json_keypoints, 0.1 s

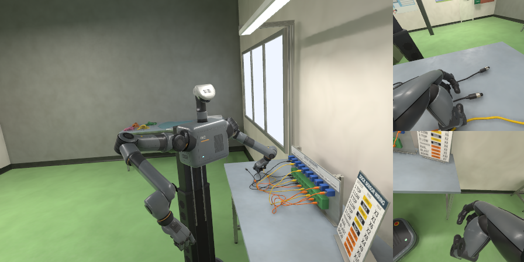R 424 -449 194, -38 17 -91, 89 34 -31, 12, tips 18 26 107, 26 66 109, 6 44 75, -13 40 67. L -61 657 39, -26 37 -89, 50 84 21, 12, tips 17 -27 108, 26 -66 109, 6 -44 75, -13 -40 67. Base. Camera 1197 -891 849, -79 58 -22, 60 79 -9
{"right": {"points": [469.5, -469.9, 303.1, 409.9, -454.7, 198.9, 438.5, -443.9, 189.0], "thumb": [17.6, 26.3, 107.5], "index": [25.7, 66.3, 108.6], "middle": [5.6, 43.6, 75.1], "ring": [-13.1, 40.4, 66.9]}, "left": {"points": [-30.3, 612.8, 146.0, -53.6, 670.8, 42.3, -69.3, 643.9, 35.7], "thumb": [17.5, -26.7, 107.9], "index": [25.7, -66.2, 108.8], "middle": [5.6, -43.8, 74.9], "ring": [-13.1, -39.8, 67.0]}, "base": [0.0, 0.0, 0.000]}

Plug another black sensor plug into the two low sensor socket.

{"right": {"points": [469.4, -470.1, 303.0, 409.7, -455.0, 198.8, 438.6, -444.0, 188.8], "thumb": [17.5, 26.3, 107.4], "index": [25.7, 66.7, 108.5], "middle": [5.6, 43.7, 74.3], "ring": [-13.1, 40.4, 67.6]}, "left": {"points": [-42.0, 617.3, 138.0, -64.1, 675.8, 34.3, -80.5, 649.0, 27.7], "thumb": [17.4, -26.8, 107.9], "index": [25.6, -66.2, 108.9], "middle": [5.6, -43.8, 75.0], "ring": [-13.2, -39.8, 67.1]}}
